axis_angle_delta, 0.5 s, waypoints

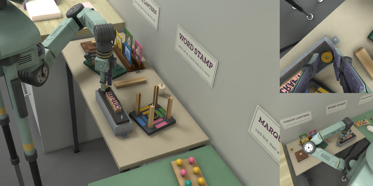R 453 -207 97, 0 0 -100, 83 56 0, 32. Base. Camera -216 -1160 990, 53 57 -63, 76 -64 5

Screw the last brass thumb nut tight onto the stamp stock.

position: 5.0 6.5 4.3; rotation: -0.01 0.02 1.00 8.7; gripper: 4.4
base: 0.0 0.0 0.0
